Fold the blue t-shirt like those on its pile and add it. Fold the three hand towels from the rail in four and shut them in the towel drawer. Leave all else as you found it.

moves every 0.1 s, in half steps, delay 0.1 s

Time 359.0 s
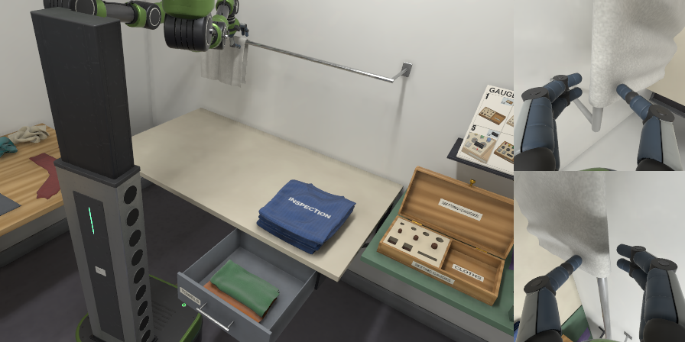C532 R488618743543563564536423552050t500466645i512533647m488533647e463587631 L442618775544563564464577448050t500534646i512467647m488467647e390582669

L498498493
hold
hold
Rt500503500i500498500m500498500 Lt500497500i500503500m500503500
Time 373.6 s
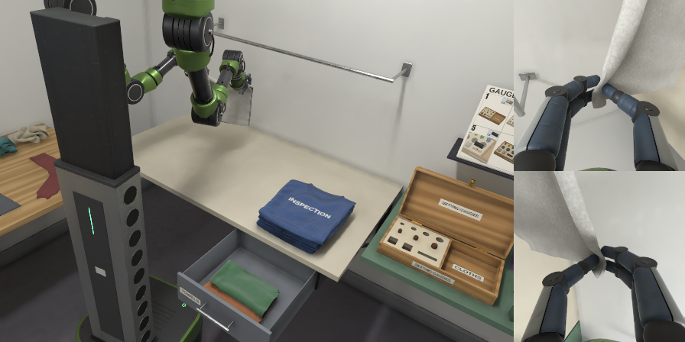C532 R498660704535546582519411542002t500492643i512510646m488510645e464646584 L444660727535546582481589458001t500511643i512493645m488494646e380645622

R500508497e502508504 L500508497e502508504
R498524499e502524504 L500524497e502524504
R498542499e502540504 L500544497e500542503
R498560499e500552503 L498560499e502552501
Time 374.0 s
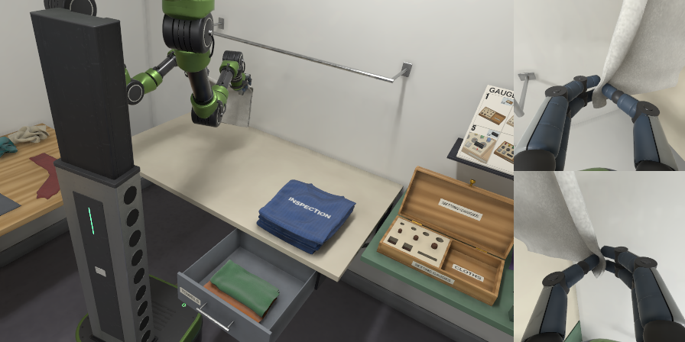C532 R498662704535546582519411542002t500492643i512510646m488510645e464647584 L444662727535546582481589458001t500511643i512493645m488494646e380647622

R498566499e500556500 L498566499e500556500
R500566497e500556500 L498564499e500556500
R500556497e500554503 L498556496e502554501
R500552497e502554504 L498552496e502554504
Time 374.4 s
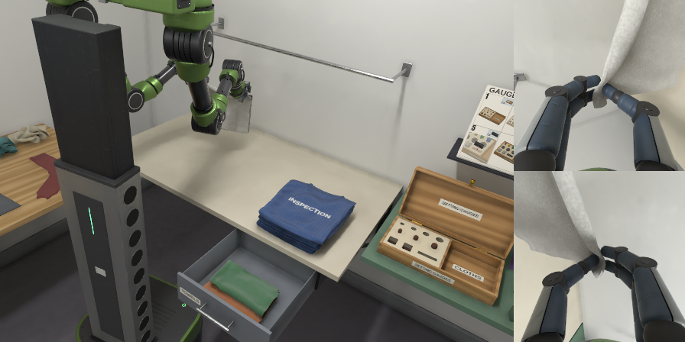C532 R498672704535546582519411542002t500492643i512510646m488510645e464655584 L444672728535546582481589458001t500511643i512493645m488494646e380655621

R500552497e502554504 L498552496e502554504
R500550497e502554504 L500550497e502554504
R500540497e502552507 L498540499e505552507
R498524499 L498524499
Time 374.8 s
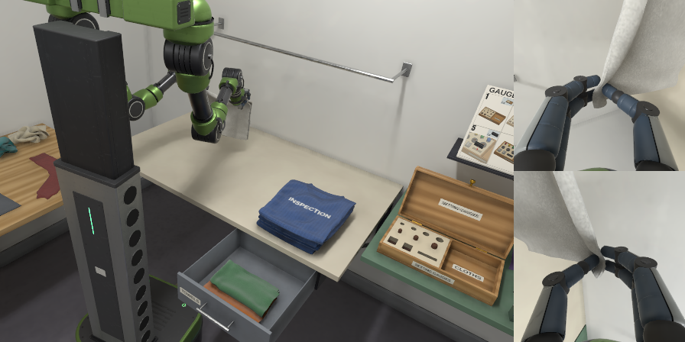C532 R498680704535546582519411542002t500492643i512510646m488510645e464664584 L444681727535546582481589458001t500511643i512493645m488494646e380664621

hold
hold
hold
R498500496
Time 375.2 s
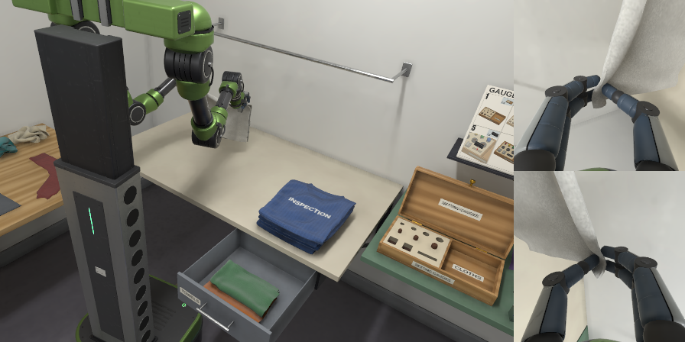C532 R498683704535546582519411542002t500492643i512510646m488510645e465669585 L444684728535546582481589458001t500511643i512493645m488494646e380669622

L500500497
hold
hold
hold
hold
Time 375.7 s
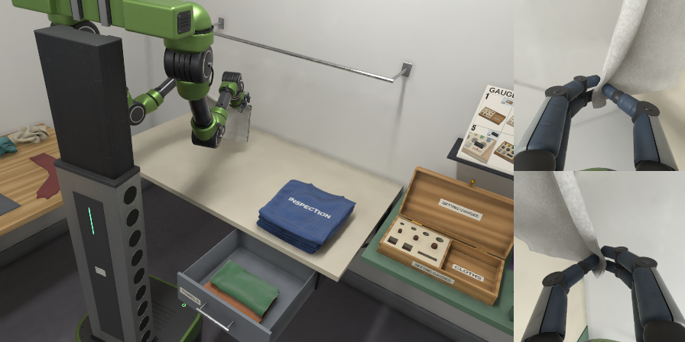C532 R498684704535546582519411542002t500492643i512510646m488510645e465669585 L444684727535546582481589458001t500511643i512493645m488494646e380669622

R498510496 L498510496
R498524493497500500500 L495524493499500502500
R496542486 L494542489
R494556482496500502500 L490556484496500502500
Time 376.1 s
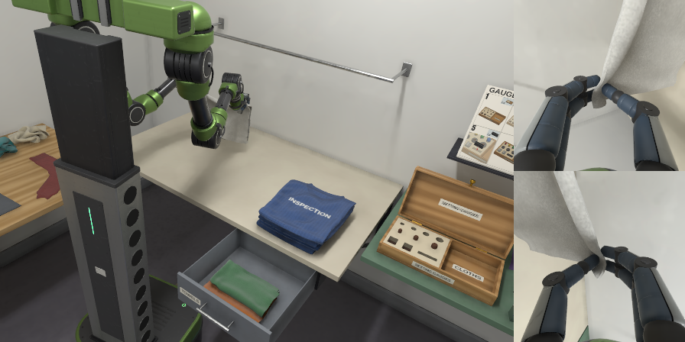C532 R498686703535546582519411542002t500492643i512510646m488510645e464669584 L444686727535546581481589458001t500511643i512493645m488494646e380669621

R491562474496500502500 L487562475496500502500
R488564468495500503500 L485564469493500502500
R484564460 L481562460
R483560456495500503500 L480560456495500503500
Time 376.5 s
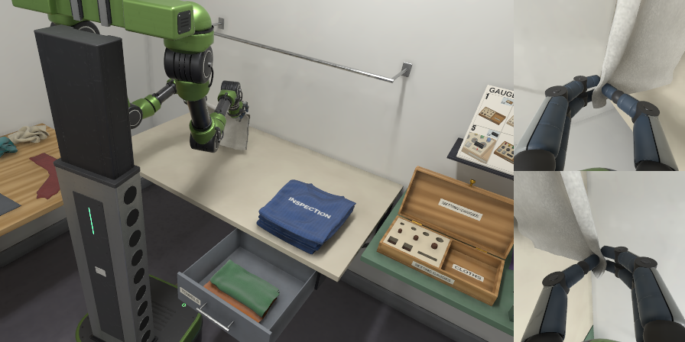C532 R497696700534549580520413544002t500492643i512510646m488510645e464671580 L442696724535549580480587455001t500511643i512493645m488494646e378671618

R481558452 L478558452495500503500
R481554449495500503500 L476554451
R479552448495500503500 L478552449496500502500
R478550446493500502500 L476552448493500502500
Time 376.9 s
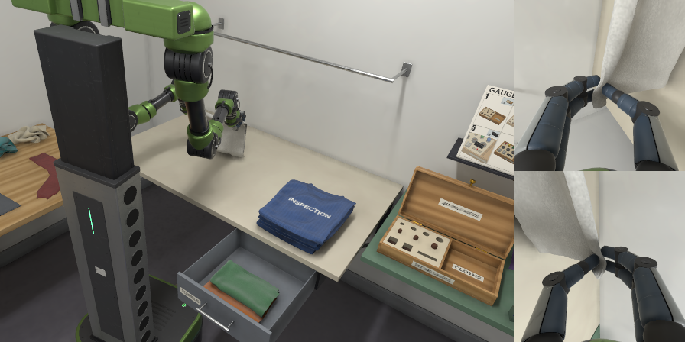C532 R494705692533551579522414547002t500492643i512510646m488510645e462674573 L439705716534552579479586453001t500511643i512493645m488494646e374674612

R476550445 L476550448
R476550445494500500500 L476550448493500502500
R476552445495500503500 L475552447
R476550448495500503500 L476550445495500503500
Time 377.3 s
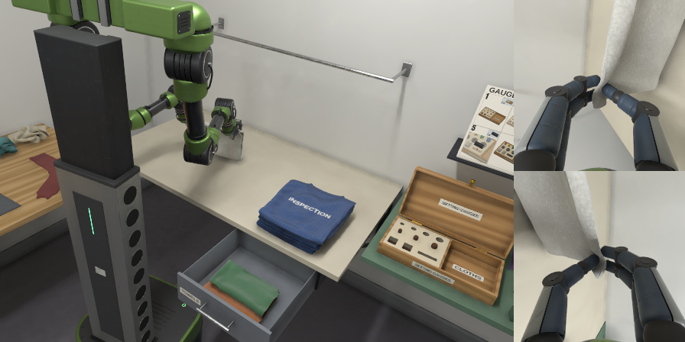C532 R490714684533554577522416549002t500492643i512510646m488510645e460677566 L435714708533554577478584450001t500511643i512493645m488494646e370677606

R476550448 L476550445
R478550446 L478550446
R478552446 L478552446
R478552446 L478552446
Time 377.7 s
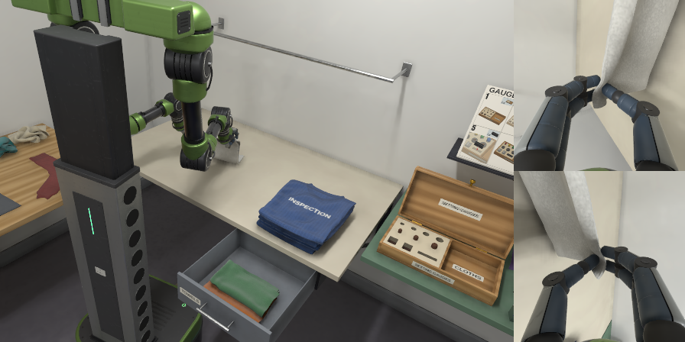C532 R487722676532556576523417551002t500492643i512510645m488510645e458679558 L432722700533556576477583449001t500511643i512493645m488494646e365679599

R476550445 L475552447
R476550445 L475550447
R476548445 L476548445
R476548445499500502500 L477546444
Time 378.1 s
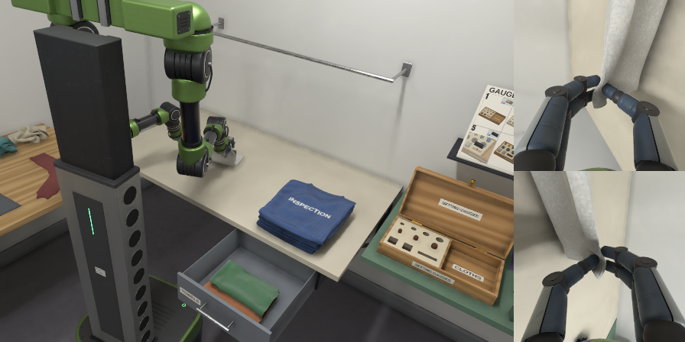C532 R483730668532556576523417551002t500492643i512510645m488510645e456680550 L428730692533556576477583449001t500512643i512493645m488494646e360680592

R476546442 L474546441497500500500
R474546441 L474546441
R473542440 L473544440
R473540437 L473540440
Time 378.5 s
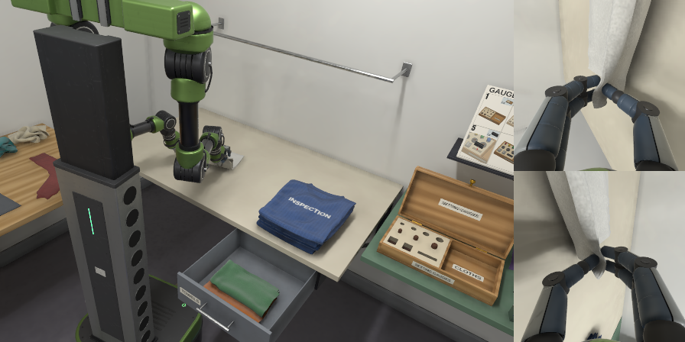C532 R479738659532557576524418552002t500492643i512510645m488510645e455681542 L424738683533557575477582448001t500512643i512493645m488494646e355681586

R474538435 L473538437
R472536434 L473534437
R472532434 L472532434
R472528434 L471528433
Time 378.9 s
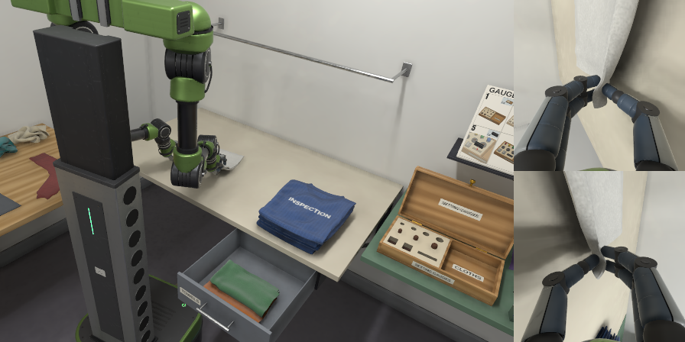C532 R475744649532557576524418552002t500492643i512510645m488510645e454680533 L420744673532557575477582448001t500512643i512493645m488494646e349680579

R471524433 L469524431
R469520431 L468520430
R469516429497498500500 L468516430
R469514429 L469514429
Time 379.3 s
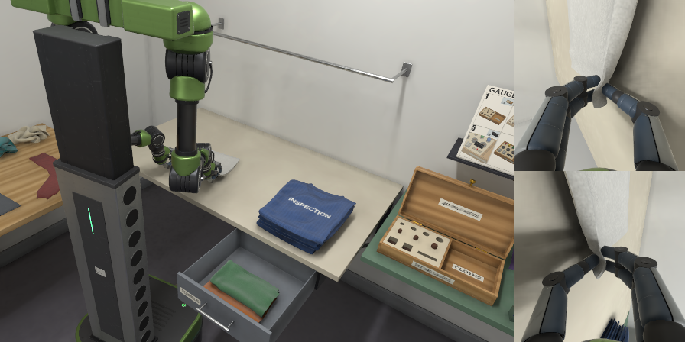C532 R470748639532557576524418552002t500492643i512510645m488510645e454679523 L415748663532557575477582448001t500512643i512493645m488494646e342679573

R469512429 L469512429
R471510430500500500500 L471512430
R474508438 L473508440
R481506452 L478506452
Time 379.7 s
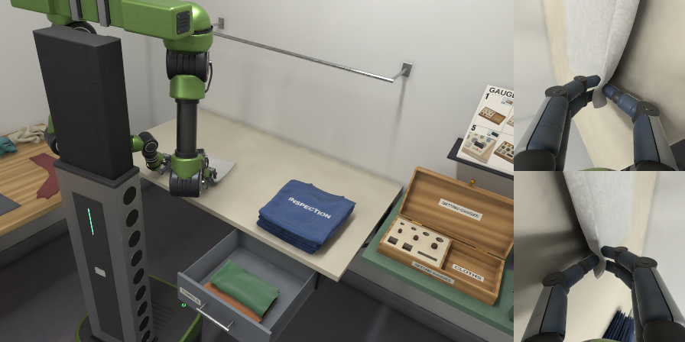C532 R465750628532558575523418553002t500492643i512510645m488510645e456677514 L410750652532557575477582448001t500512643i512493645m488494646e334677568

R486504470 L486502470
R493502483
hold
hold
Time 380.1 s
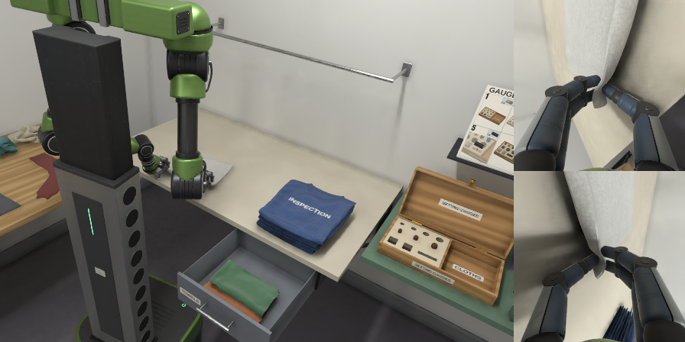C532 R463750623532557576524418552002t500492643i512510645m488510645e458675509 L408750647532557575477582448001t500512643i512493645m488494646e329675566

hold
L498500499
Ri500490496 L498500499499500502500
R500498500t500503498i500497498m500498499 L498498499t500496498i500501498m500502498
R500496500t500487502i500512501m500512501 L500496500t500511502i500486501m500485501
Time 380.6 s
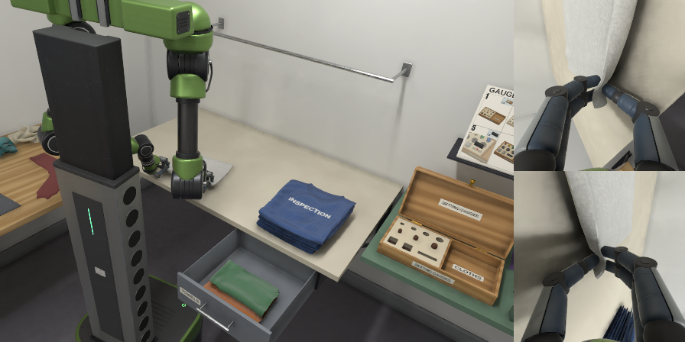C532 R463750623532557575524418552002t500492643i512510645m488510645e458675509 L408750647532557575476582448001t500512643i512493645m488494646e329675566

R500494500t500476502i500521501m500521501 L500494500t500521502i500475501m500476501
R498492499t500474502i500523501m500522501 L501492498t500523502i500475501m500474500
R498490499t500483501i500515501m500514501 L500490497t500515501i500484500m500483500
R497490497t500494500i500506500 L498490496i500493500
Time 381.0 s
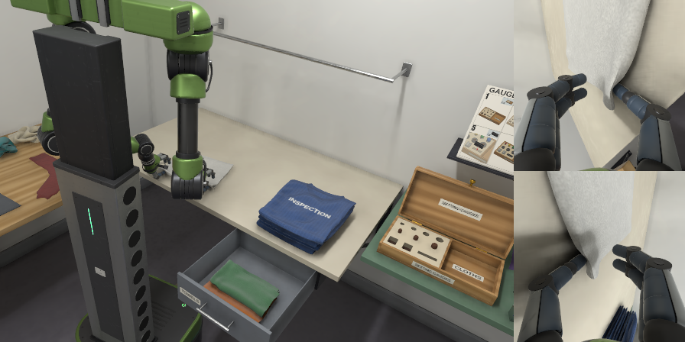C532 R463750623532557575524418552044t500469645i512530647m488529646e458675509 L408750647532558575476582447043t500531645i512471646m488472646e329675566

R498488496t500498500m500502500 L498490496
R497488495 L497488495
R495484490 L494484492t500499500
R492480488 L492480488
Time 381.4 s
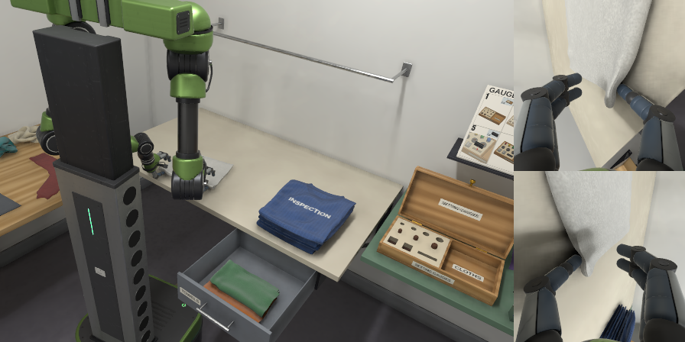C532 R463748622532558575524418552050t500466645i512533647m488533647e459675508 L408748646532558575476582447050t500535645i512467646m488467646e328675565

R490472487499504502500 L492472482498498499500
R492466488498508506500 L490466478495492496500
R494460500495516512500 L493462478490482494500
R498460514494524516500 L496460483484474491500
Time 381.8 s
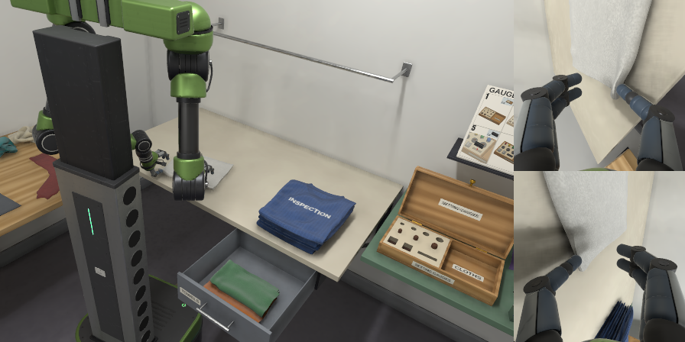C532 R462744620533559574526419552051t500465645i512533647m488533647e460674506 L406744643531559575478581446050t500534645i512467646m488467646e325674564

R502462531491530519500 L502462491479468490500
R504466541492532522500 L505466497478464489500
R505472549490532523500 L510470501478462489500
R504474551490534523500 L513476503478462489500
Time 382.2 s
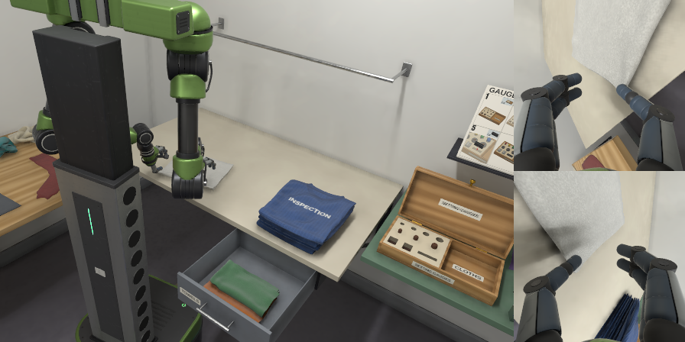C532 R462738624537565566543425550051t500465645i512533647m488533647e458676510 L406738642522565573493575435050t500534645i512467646m488467646e325674565

R504478554490534523500 L515478505478464489500
R502480552490534523500 L515482505478464489500
R504484554490534523500 L515482505478464489500
R501484554490534523500 L517484504476462488500
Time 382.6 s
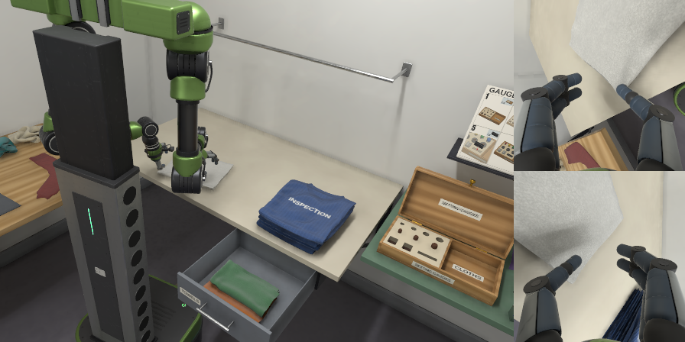C532 R463735633539573555561434544051t500465645i512533647m488533647e456679522 L408735643511573568511567426050t500534645i512467646m488467646e330676567

R501486554492534522500 L519486506476462488500
R501486554492534522500 L522488505476462488500
R498488554492532522500 L520490504477462490500
R498490554490534523500 L520490504478464489500
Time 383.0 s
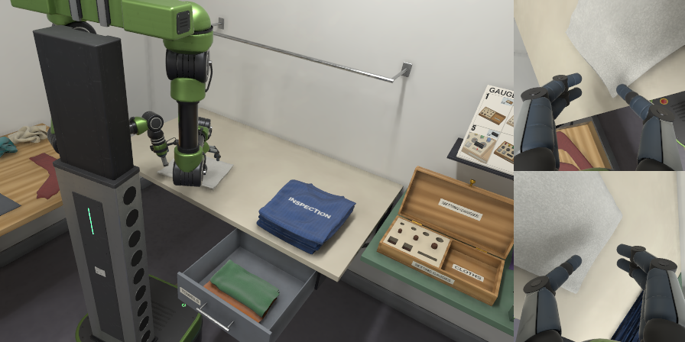C532 R463733641539581544576444534051t500465645i512533647m488533647e455680535 L411733643503580559531556423050t500534645i512467646m488467646e336678570

R496492554490534523500 L521492503478464489500
R496492554490534523500 L521492503478464489500
R494492553490534523500 L521494503476462488500
R494494553492532525500 L523496501476462488500
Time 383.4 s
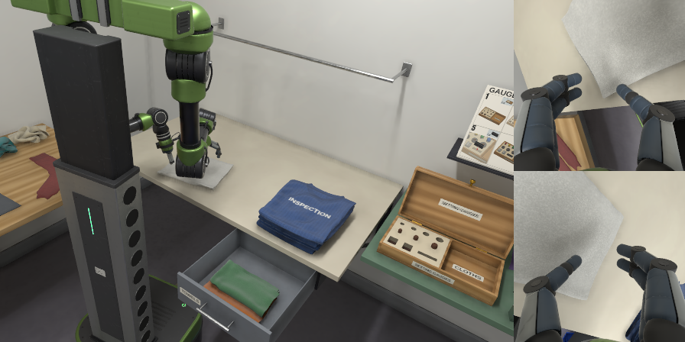C532 R463732650536587533587456522051t500465645i512533647m488533647e455680548 L414732644497587549550544425050t500534645i512467646m488467646e341679573

R491496553492532525500 L524496502476462488500
R491498553493534523500 L526498501478464489500
R491498553492534522500 L527500499478464489500
R488500553492534522500 L527502499478464489500
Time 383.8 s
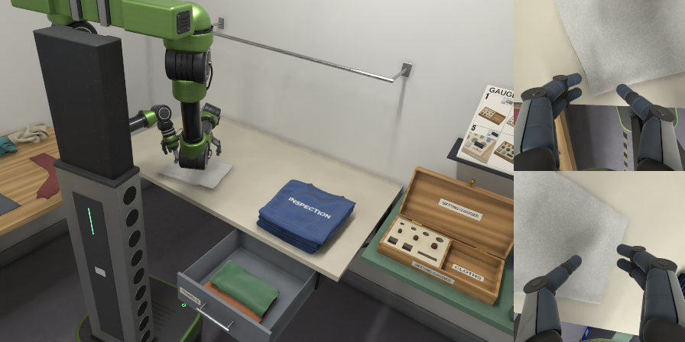C532 R461732658529593522595469507051t500465645i512533647m488533647e456679559 L418732644494593536567531432050t500534645i512467646m488467646e346680577

R486502554490534523500 L528502498478462489500
R484504552490534523500 L528504498476462488500
R483506554492534525500 L531506498476462488500
R481508552493534523500 L531510495478464489500
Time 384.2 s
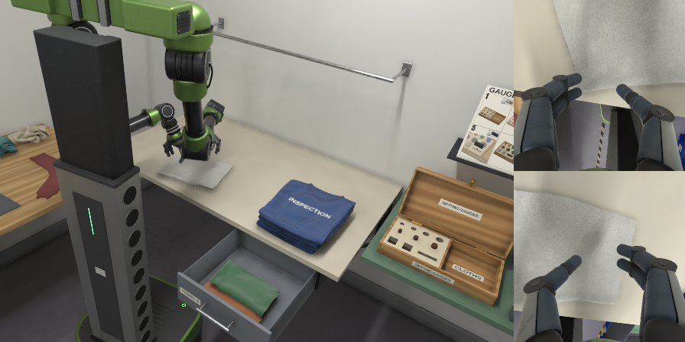C532 R459733667521597512598481490051t500465645i512533647m488533647e457676570 L423733644493597523581519445050t500534645i512467646m488467646e350680580

R478512553493534523500 L532514493478464489500
R474518552493532523500 L536518492478464489500
R469526555492532525500 L538526490478462489500
R464534554492532522500 L540534487479464487500
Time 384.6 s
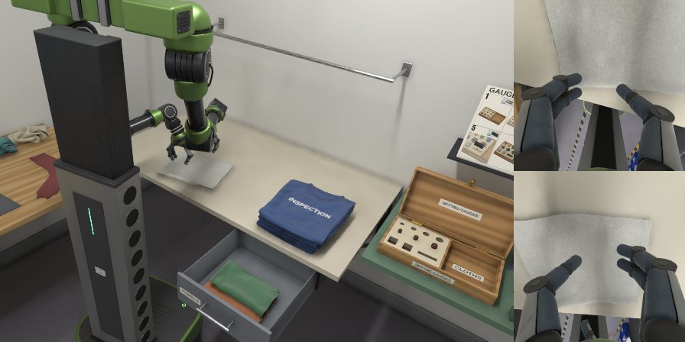C532 R455735675510599505596492472051t500465645i512533647m488533647e459671580 L428735643496599509591508460050t500534645i512467646m488467646e353681583

R464538545493526518500 L536540486484472491500
R470536532 L527538487488482492500
R479526519499510507500 L518528489
hold
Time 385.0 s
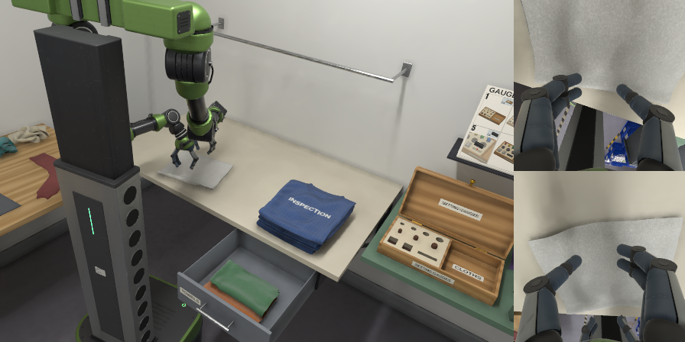C532 R450741682501600500592499460051t500465645i512533647m488533647e459666590 L434741641499600500597501474050t500534645i512467646m488467646e355681585

R494504500502502501500
hold
hold
hold
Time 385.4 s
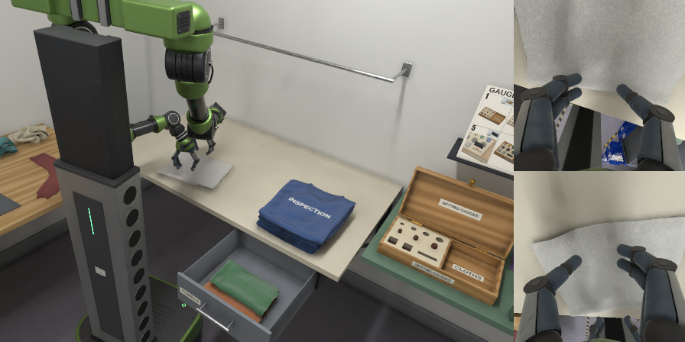C532 R449743683500600501591500459051t500465645i512533647m488533647e459665592 L434743640500600499597499475050t500534645i512467646m488467646e355681585

R500512497500496500500 L500512497500502500500
R500526494500492500500 L500526494500506500500
R499538492500488500500 L499538492500510500500
R499540489500488500500 L498542490500512500500
R501536490 L498536493
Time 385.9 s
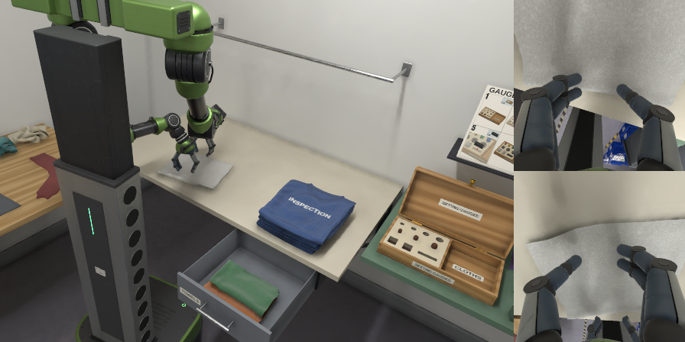C532 R449746683500600501592500462051t500465645i512533647m488533647e459664593 L434746640500600499596499473050t500534645i512467646m488467646e355681585

R500528494 L500528494
R500522497 L500522497
R500518497 L500520497
R500518497 L498520499
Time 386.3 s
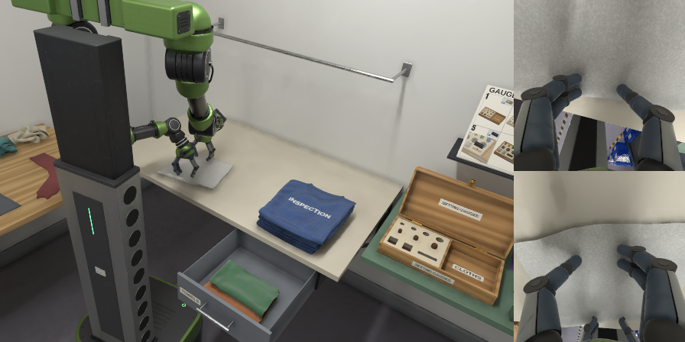C532 R449751682500600501594500465051t500465645i512533647m488533647e459662596 L434751639500600499595500469050t500534645i512467646m488467646e356681586

R500518497 L498518499
hold
L500508497
Rt500501500 Lt500501500m500499501
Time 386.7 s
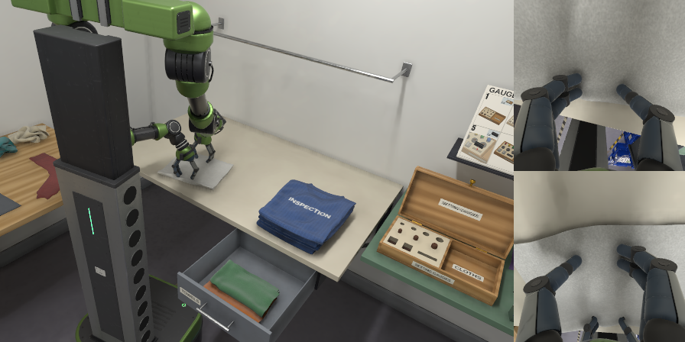C532 R449754682500600501594500465050t500465645i512533647m488533646e459661597 L434754639500600499595500469049t500534645i512467646m488468646e356680586

hold
hold
Rt500505500i500495500m500495500 Lt500496500i500505500m500504500
Lm500505500
Lt500495500
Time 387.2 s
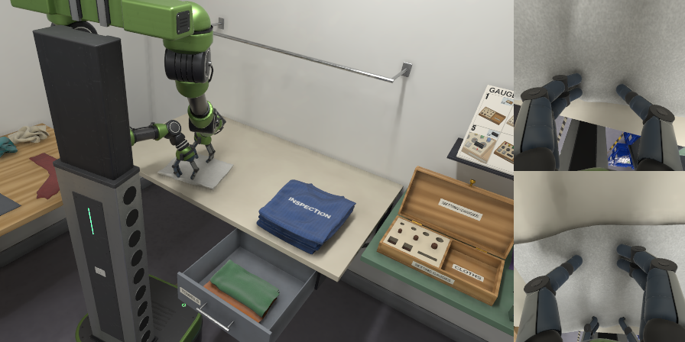C532 R449754682500600501594500465047t500467645i512532647m488532646e459661598 L434754639500600499595500469047t500532645i512468646m488468646e356680587

Rt500505500i500495500m500495500 Lt500495500i500504500m500504500
Ri500495500 Li500504500m500504500
Rt500505500i500495500m500495500 Lt500496500i500504500m500504500
Rt500504500i500495500m500496500 Lt500496500i500504500m500504500
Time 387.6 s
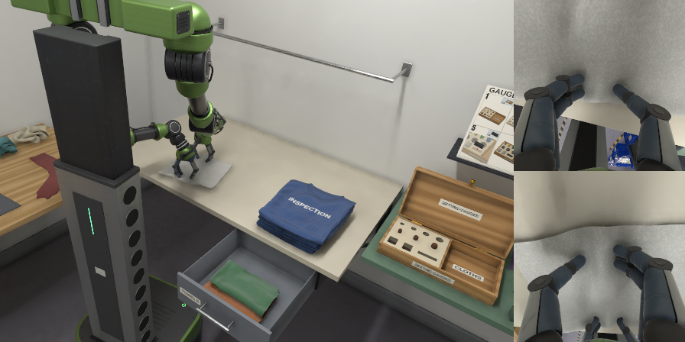C532 R449754682500600501594500465039t500472645i512527646m488528646e459661598 L435754639500600499595500469039t500528645i512471646m488472646e356681587

Rt500504500i500495500m500496500 Lt500496500i500504500m500504500
Rt500504500m500496500 Lt500496500i500504500m500504500
Rt500504500i500495500m500496500 Lt500496500i500504500m500504500
Rt500505500m500496500 Lt500496500i500504500m500504500
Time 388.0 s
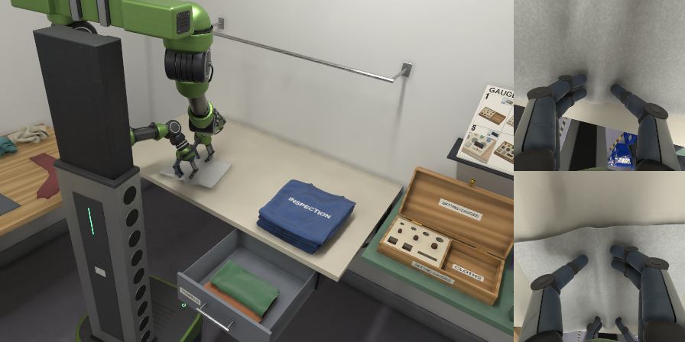C532 R449754682500600501594500465031t500476645i512523646m488524646e459661598 L435754639500600499595500469032t500524645i512475646m488475646e356681587

Ri500496500m500496500 Lt500496500i500504500
Rt500505500i500496500m500496500 Lt500495500i500504500m500504500
Rt500505500i500496500m500496500 Lm500499500
Ri500496500 Lt500495500i500504501m500498501
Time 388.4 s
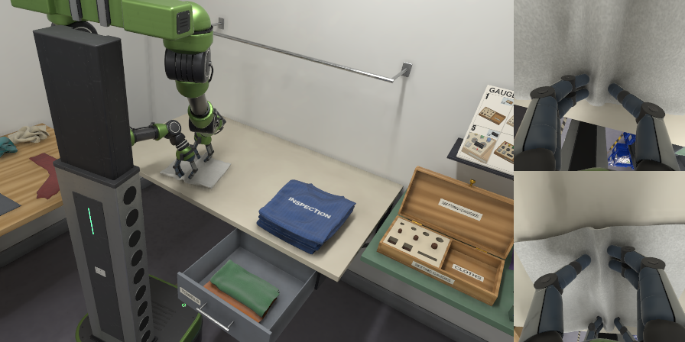C532 R449754682500600501594500465023t500480645i512519646m488520646e459661598 L435754639500600499595499469025t500521645i512478646m488478646e356681587

Rt500505500i500496500m500496500 Lt500495500
Rt500505500i500496500 Lt500495500i500504500
Rt500505500i500496500m500496500 Lt500495500i500506500
Rt500505500i500496500 Lt500494500
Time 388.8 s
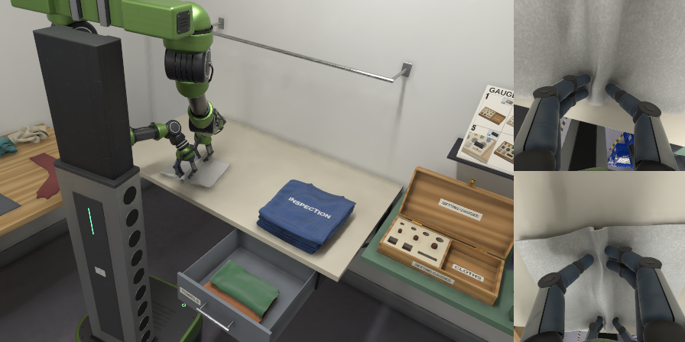C532 R449754682500600501594500465015t500484646i512516646m488517646e459661598 L435754639500600500595499469022t500517646i512479647m488477646e356681587

Rt500501500i500495500m500496501 Lt500494500i500506500
Ri500495500 Lt500495498i500505499m500503500
Ri500494500m500495500 Lt500488494i500511496m500509498
Ri500494500m500494500 Lt500482491i500516494m500515496
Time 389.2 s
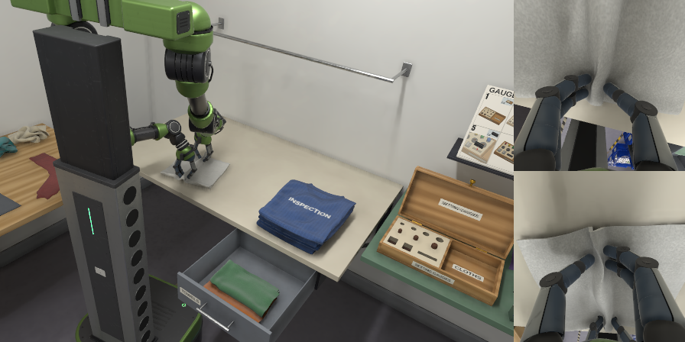C532 R449753682500600501594500465013t500485646i512514647m488515647e459661598 L435754639500600500595499469018t500514646i512481647m488478646e356680587

Ri500493499m500494499 Lt500482491i500516494m500514496
Ri500498499m500494499
Rm500493499 Lt500487494
hold
Rt500504499i500496499m500497499
Rt500511496i500491497m500492496
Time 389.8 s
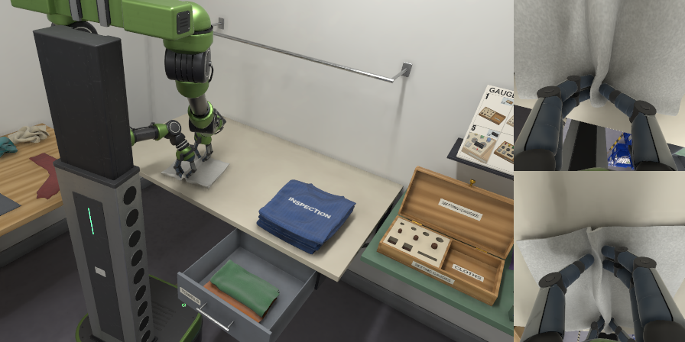C532 R449753682500600501594500465010t500484646i512511647m488510648e459661598 L435754639500600500595500469007t500508643i512485645m488483645e356681587

Rt500517492i500486494m500487493
Rt500519491i500485493m500485493
Ri500486494
Rm500487494
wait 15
L498502496
R500500497 L498500496
R500498497 L498498496
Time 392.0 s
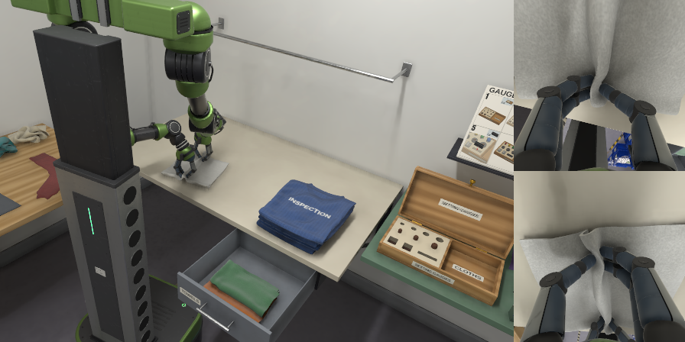C532 R449754682500600501594500465004t500487644i512508646m488508646e459661598 L435754639500600500595500469007t500508643i512485645m488483645e356681587

R500496497 L498496496
R500492497 L498492496
R500488497 L498490496
R500482497 L498486496
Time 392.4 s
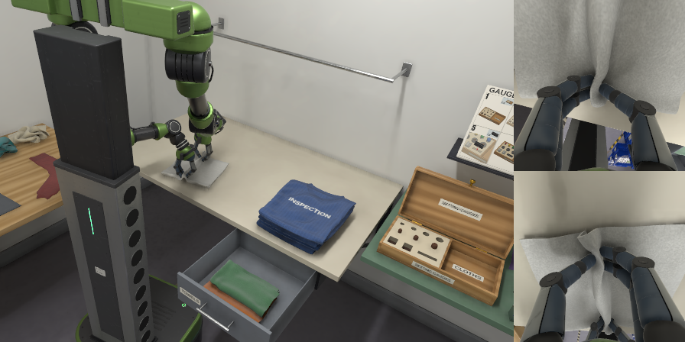C532 R449753682500600500594500465004t500487644i512508646m488508646e459661597 L434753639500600499595500469006t500508643i512485645m488483645e356681586

R500478497 L498480496
R500470497 L498472499
R500462497 L498462499
R498450499 L498452499
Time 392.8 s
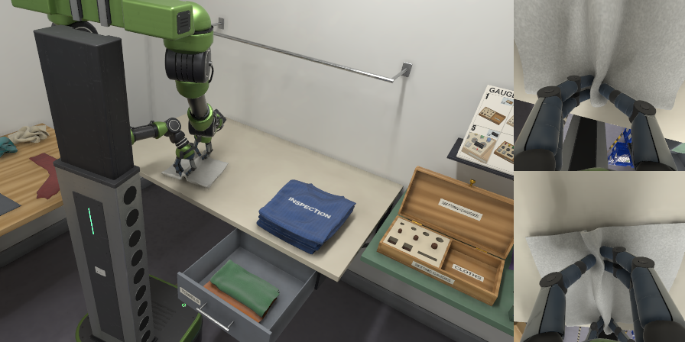C532 R449750682500600501594500465004t500487644i512508646m488508646e459663595 L434750639500600499595499469006t500508643i512485645m488484645e356681586

R498442499 L500442497
R498436499 L500436497
R501432498 L500432497
R501430498 L500432497
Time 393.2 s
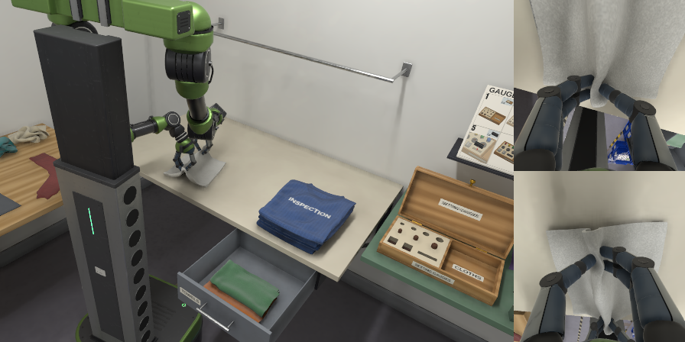C532 R449742682500600501594500465004t500487644i512508646m488508646e459665591 L434742639500600499595499469006t500508643i512485645m488484645e355681585

R500430497 L500432497
R500430497 L500432497
R498430499 L500430497
R500430497 L498430496
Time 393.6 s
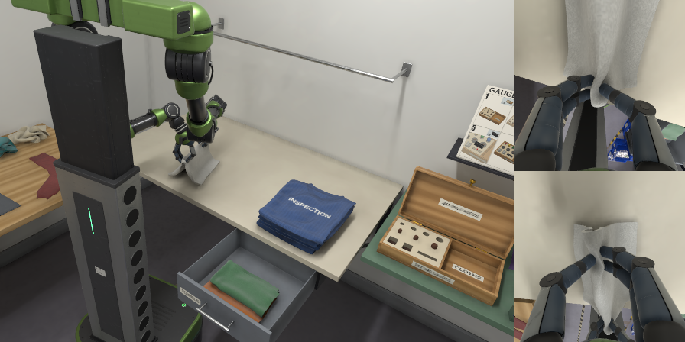C532 R449731682500600501594500465004t500487644i512508646m488508646e459667589 L434731639501600499595499469006t500508643i512485645m488484645e355681585

R501430496500502500500 L500430494
R502432489500504500500 L498432490
R504434483500506500500 L497434485
R504434477500508500500 L497436479
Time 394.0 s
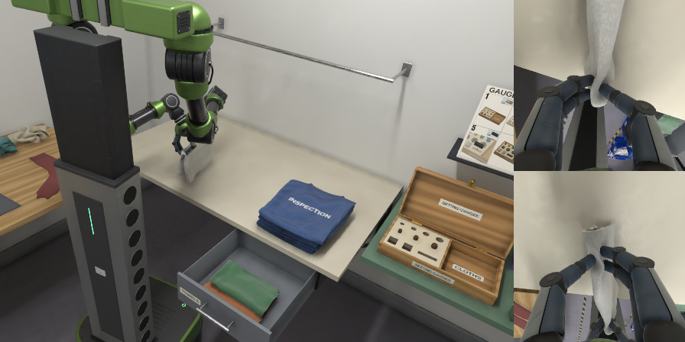C532 R449721681500600501594500465004t500487644i512508646m488508646e459667588 L434721639501600499595499469006t500508643i512486645m488484645e355681586

R505436476500510500500 L497436476
R506436471500512500500 L498436475
R508438470500514500500 L497438473
R508438470500514500500 L498438472
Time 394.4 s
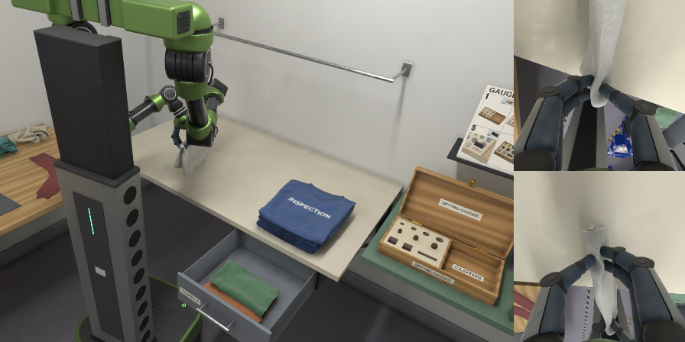C532 R450711678500600501592500460004t500487644i512508646m488508646e459669585 L434711636500600499595499469006t500508643i512486645m488484645e356681586

R506436471500512500500 L498438472
R506436471500512500500 L497436473
R505436473500510500500 L497436476
R504434480500510500500 L496436480
